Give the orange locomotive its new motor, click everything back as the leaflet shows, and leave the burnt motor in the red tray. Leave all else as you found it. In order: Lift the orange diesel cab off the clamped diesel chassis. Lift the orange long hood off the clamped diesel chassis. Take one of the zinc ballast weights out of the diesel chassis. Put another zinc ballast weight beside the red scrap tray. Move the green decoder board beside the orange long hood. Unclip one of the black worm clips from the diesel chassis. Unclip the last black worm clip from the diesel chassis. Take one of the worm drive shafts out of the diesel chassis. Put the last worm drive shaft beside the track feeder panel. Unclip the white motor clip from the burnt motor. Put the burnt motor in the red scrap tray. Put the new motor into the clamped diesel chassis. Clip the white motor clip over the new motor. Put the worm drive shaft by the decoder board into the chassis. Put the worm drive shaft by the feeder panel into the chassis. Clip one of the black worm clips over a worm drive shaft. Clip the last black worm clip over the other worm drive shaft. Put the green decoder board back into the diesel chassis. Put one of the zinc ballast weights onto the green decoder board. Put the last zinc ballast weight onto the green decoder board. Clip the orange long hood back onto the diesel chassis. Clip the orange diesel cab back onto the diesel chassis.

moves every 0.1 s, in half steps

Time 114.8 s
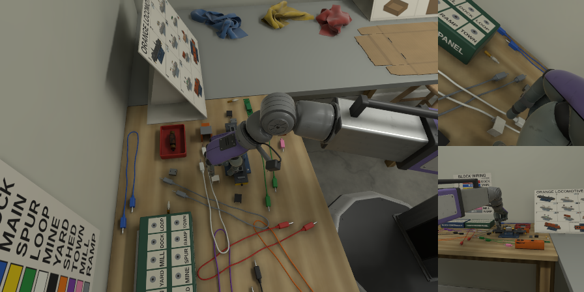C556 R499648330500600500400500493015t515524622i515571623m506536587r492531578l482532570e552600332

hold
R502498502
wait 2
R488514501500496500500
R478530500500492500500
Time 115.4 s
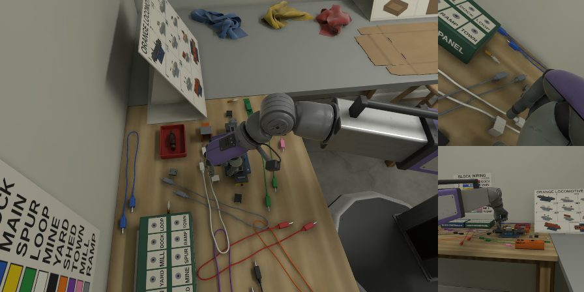C556 R499649330500600500400500492015t515524622i515571623m506536587r492532578l482532570e551601332

R482534499
R492528501
R500518500
hold
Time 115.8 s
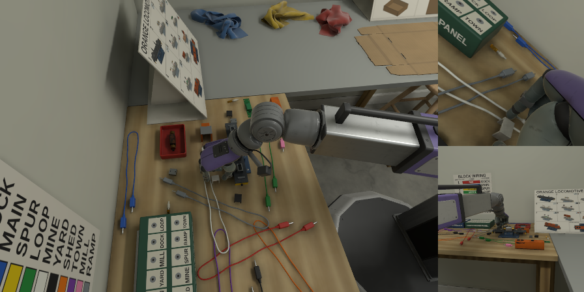C556 R496655330500600500401500490015t515524622i515571623m506536587r492532578l482532570e548606333

R502498500
hold
Rt500502500i500494499
Rt500505500i500491499
Ri500493499
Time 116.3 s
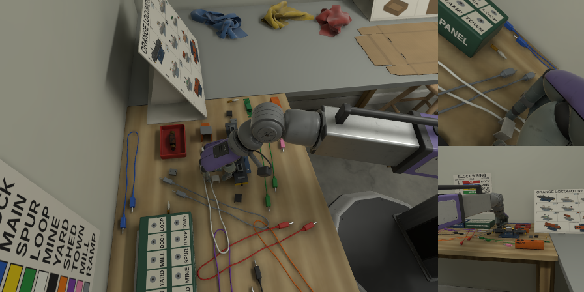C556 R496655330500600500401500490012t515525622i515568623m506536587r492532578l482532570e548606332

Rt500504500i500498500
Rt500504500i500499500
Rt500504500
Rt500505500i501497500
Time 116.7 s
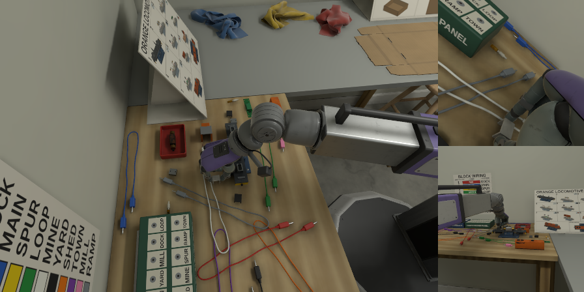C556 R496655330500600500401500490005t515530622i515564622m506536587r492532578l482532570e548606332

Rt500506498i501493499
Rt502520492i503479494m500499497r500499496l501500498
Rt504532483i506466486m500498496l501499496
R502494502t505536480i507464483m500498496r500499496l502499496
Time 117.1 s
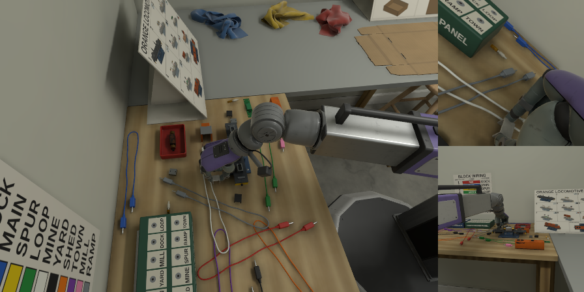C556 R496655330500600500401500490001t515532622i516562622m506535584r492531576l482532568e548606332

R502476502t505536481i507462482m500498496r500499496l502499496
R502456502m501498496r500499496l502500496
R504436506m501499496r500499496l501499496
R511426513t506536480m501499496r500499496l501499496
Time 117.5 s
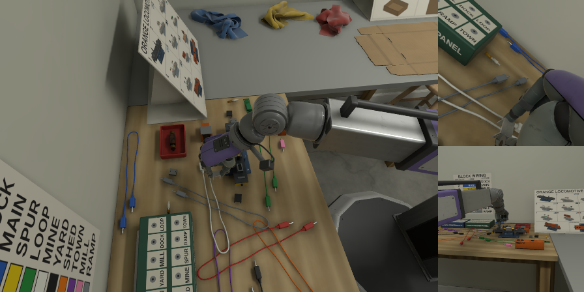C556 R496647330500600500401500490000t515533622i517561622m507533579r492530572l484531563e548599333

R527432538500502500500i507463482m500499496r500499496l500499496
R543442561500504500500m500499496r500499496
R552450572500506500500m500499496r500499496
R552460572500506500500m500500496r500499496l500501499
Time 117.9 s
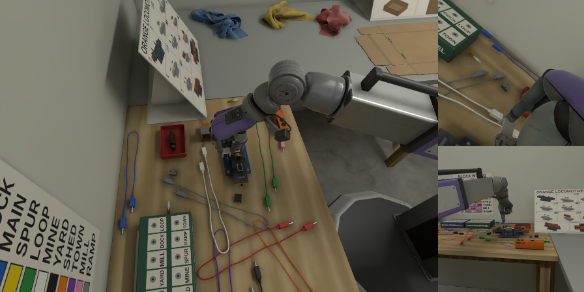C556 R504635341500600500400500492000t515533622i516561622m507532575r492528568l483530559e555589341

R543494559500504500500
R527530538
R513544517500502498500m500501498r500501498l500501499
R504536506
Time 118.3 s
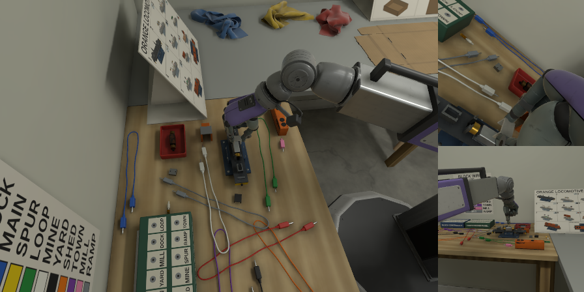C556 R510638350500600500400500494000t515533622i516561622m507532572r492528565l483531557e561592348

R502522500
Rm500500499r499500498
R500498500
hold
hold
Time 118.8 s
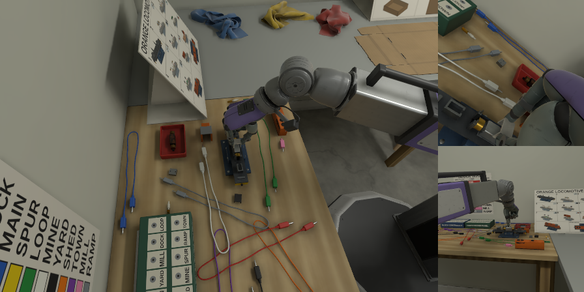C556 R510641350500600500400500495000t515533622i516561622m507533570r492528564l483531556e561594348

hold
R500500500
hold
R500502498
R500504498
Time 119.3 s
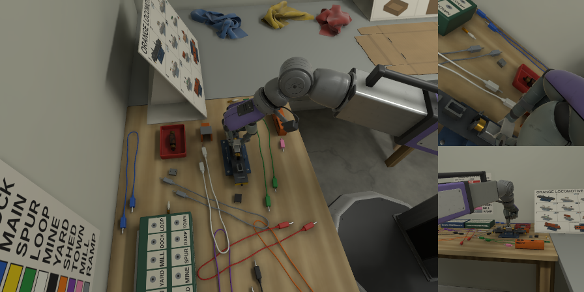C556 R510641349500600500400500495000t515533622i516561622m507533570r492528564l483531556e561594348

R502514500
R502524502
R502526502
R502520500
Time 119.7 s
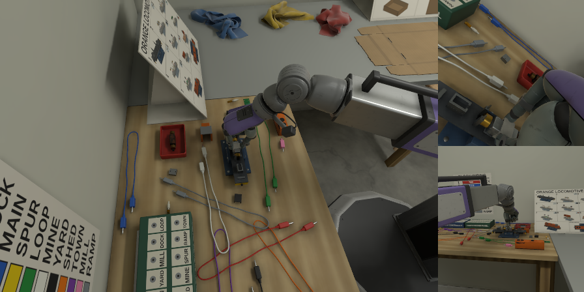C556 R510646349500600500400500495000t515533622i516561622m507533570r492528564l483531556e561598348

R502516500t507536480
R500520500
R500520500
Rt506536481
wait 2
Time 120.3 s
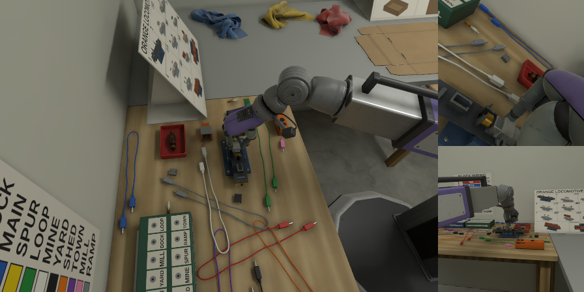C556 R510646349500600500400500495000t514533621i516561622m507533570r492528564l483531556e561599348

R500510500t503519492i504480493r500500499
R500504500t501500500i500499500r500500499
R500502500t500499500i499500500r499500500
Ri499500500r499500500
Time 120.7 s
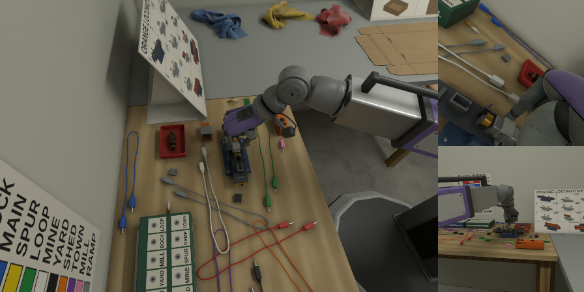C556 R510646349500600500400500495002t515531622i516564622m507533570r491528564l483531556e561599348

Rt500500499i499500500r500500499
Rt500499500i500501500m500500501r500500501l500500501
Rt500496500i499504501m500500502l500500502
R502496500t500492500i499509500m500500506r500500505l500500507
R502482500t501492500m500501505r500502509l500500505
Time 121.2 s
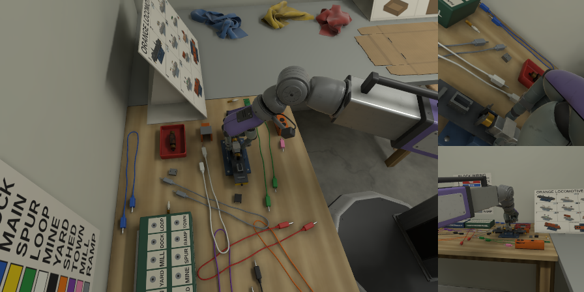C556 R510647349500600500400500495008t514527622i515568623m507533572r492528567l482531558e561599348

R500464504t501496500i500505500m499502510l500500507
R502452520500498502500m499502507r500501505
R503450538500494500500m499502506r500501505l500501508
R502462554500492500500m500501503
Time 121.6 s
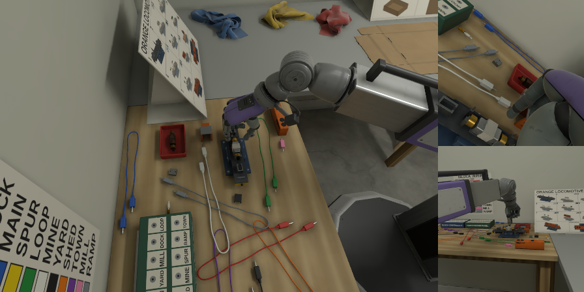C556 R510638353500600500400500493016t515523622i515572623m506535582r492530575l482531566e561592351

R501476562500492500500m500501503
R500486552500494500500m500501503r500501501
R501490534500496500500
R501494516m500501502
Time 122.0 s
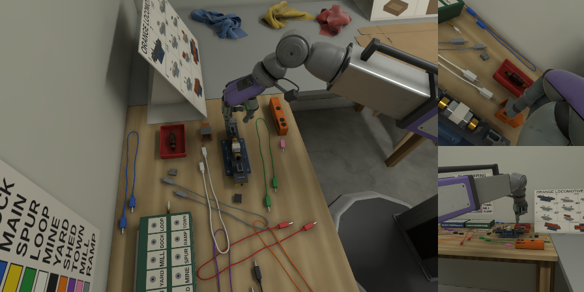C556 R510634364500600500401500488016t515523622i515573623m506536585r492531578l482532570e560589361

hold
R502498500m500500501
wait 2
Rt500497501i500504500
Rt500487502i500515499
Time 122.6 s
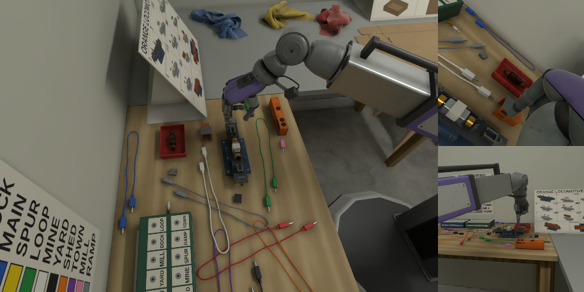C556 R510634364500600500401500488017t515522622i515573623m506536587r492532579l482532570e560588362

Rt500476502i500524498
Rt500472500i500525496
Rt500479498i501517496
hold
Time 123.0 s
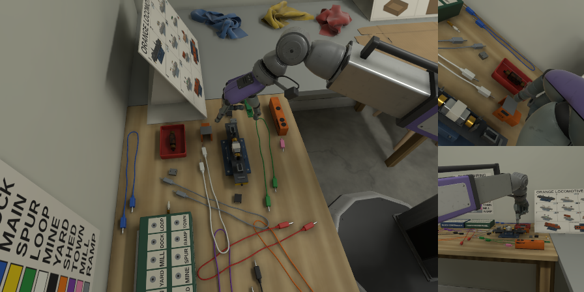C556 R510634364500600500401500488059t515494623i515600620m506536587r492532579l482532570e560588362

Ri500503499
hold
R502500502500502500500t500502500i500498500
R503504512500512500500t500506500i500495501
R502508524500524500500t500509500i500493502
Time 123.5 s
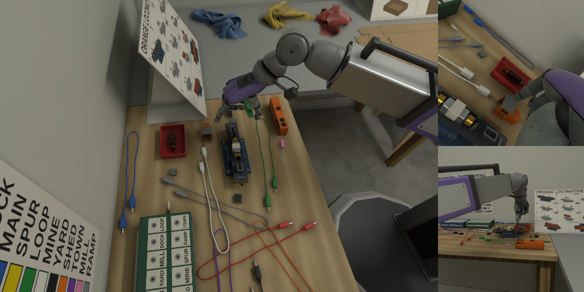C556 R510634365500600500401500490062t515492622i516602619m506536587r492532579l482532570e560589362

R502510530500530500500t500511500i500491503
R505510532500532500500t500510498i500491501
R505510534500534502500t500511491i500489494
R505512534502536502500t500511487i500489488
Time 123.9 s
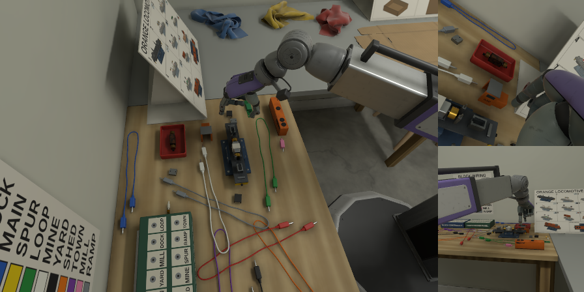C556 R511637372500600499401500515041t515507619i516589621m506536587r492532579l482532570e562591362

R505512534502536500500t501510488i501489485
R505512534502534500500t501509491i501490489
R505512534500534500500t501509494i501490494
R505510532500534500500t501510496i501491498
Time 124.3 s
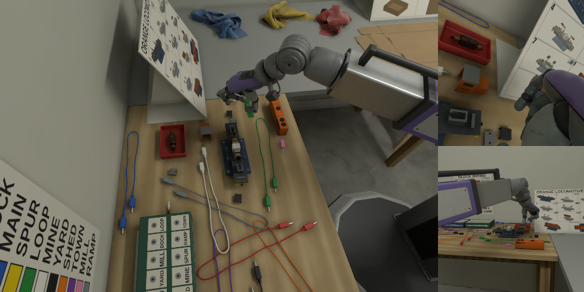C556 R511640378500600500407500536024t516518607i516577606m506536587r492532579l482532570e562593362

R503510532502534500500t501510498i501491499
R503512534502534500500t501506499i501495500
R505512534502534500500t500502500i500495500
R505512532500534500500i500497500
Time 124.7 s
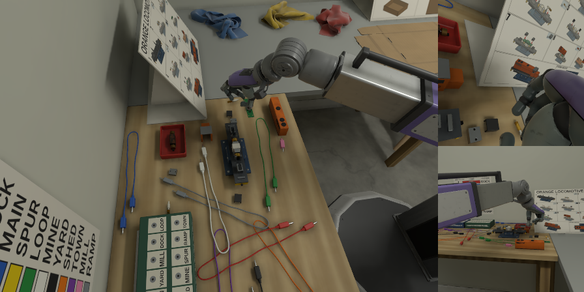C556 R512643386500600500421500561009t518528604i518567605m506536586r492532579l482532570e560596363

R505512532500534500500t500501500
R503512534502536500500t500503500
R505510534502536500500t500501499i500497499r500500499
R505510532502534498500t501506497i502492496m500499497r500499496l501500498
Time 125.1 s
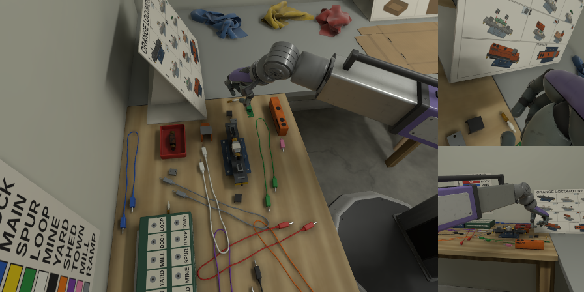C556 R513645393499600500439500579006t517530604i518565605m506536586r492532578l482532570e556598364

R505512532500534498500t500501500i500499500m500500501r500500499l500500501
R503512532500534500500t500501501i500502501m500500501
R504516530502532500500m500501502
R504520526502528500500l500501501
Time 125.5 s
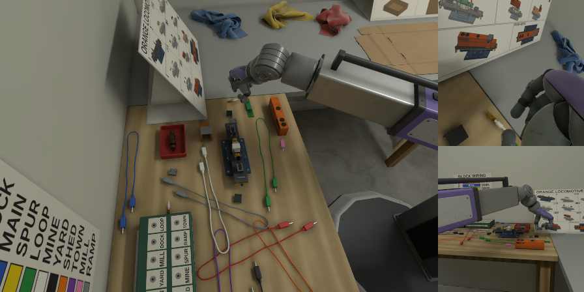C556 R513649400500600500460500592003t517531604i518564605m506536587r492532578l482532570e551600366

R503526516500518500500
R501528510
R500520504
hold
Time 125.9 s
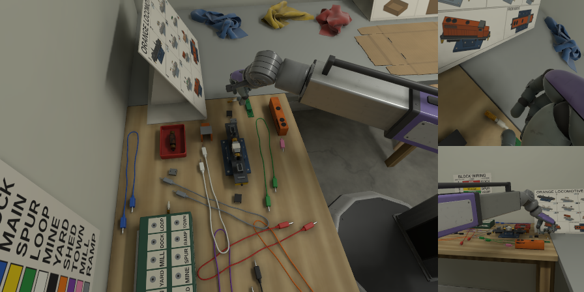C556 R513654403500600500467500595004t517531604i518564605m506537587r492532578l482532570e549605368

hold
hold
R499514508500502500500
R495530514500504500500
